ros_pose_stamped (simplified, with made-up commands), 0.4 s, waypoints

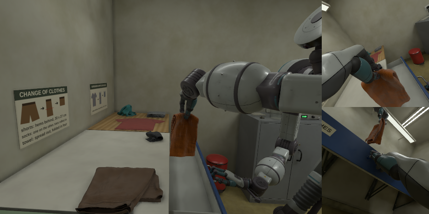R 521 -77 690, 87 -8 -49, 49 -5 87, 0, tips 83 118 98, 33 101 130, 7 105 137. L 699 18 1121, 7 -42 -91, -15 89 -42, 2, tips 21 -42 154, 31 -64 155, 6 -64 155. Base. Camera 769 880 1291, 6 -98 -16, -100 -6 2
right_pose: {position: {x: 0.5211, y: -0.0772, z: 0.6903}, orientation: {x: 0.640, y: 0.579, z: 0.340, w: 0.373}}
right_gripper: {position: 0.0000}
right_thumb: {thumb_x: 0.0827, thumb_y: 0.1179, thumb_z: 0.0982}
right_index: {index_x: 0.0329, index_y: 0.1009, index_z: 0.1299}
right_middle: {middle_x: 0.0070, middle_y: 0.1049, middle_z: 0.1371}
left_pose: {position: {x: 0.6985, y: 0.0182, z: 1.1210}, orientation: {x: -0.081, y: 0.973, z: -0.215, w: 0.019}}
left_gripper: {position: 0.0015}
left_thumb: {thumb_x: 0.0210, thumb_y: -0.0423, thumb_z: 0.1539}
left_index: {index_x: 0.0309, index_y: -0.0643, index_z: 0.1555}
left_middle: {middle_x: 0.0065, middle_y: -0.0642, middle_z: 0.1549}
base: {forward: 0.0000, left: 0.0000, turn_left: 0.000}

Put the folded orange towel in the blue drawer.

right_pose: {position: {x: 0.5081, y: -0.0766, z: 0.6884}, orientation: {x: 0.638, y: 0.579, z: 0.341, w: 0.376}}
right_thumb: {thumb_x: 0.0830, thumb_y: 0.1178, thumb_z: 0.0986}
right_index: {index_x: 0.0339, index_y: 0.0980, index_z: 0.1289}
right_middle: {middle_x: 0.0071, middle_y: 0.1049, middle_z: 0.1371}
left_pose: {position: {x: 0.6984, y: 0.0182, z: 1.1213}, orientation: {x: -0.081, y: 0.973, z: -0.216, w: 0.019}}
left_gripper: {position: 0.0000}
left_thumb: {thumb_x: 0.0260, thumb_y: -0.0824, thumb_z: 0.1366}
left_index: {index_x: 0.0280, index_y: -0.0367, index_z: 0.1426}
left_middle: {middle_x: 0.0068, middle_y: -0.0520, middle_z: 0.1485}
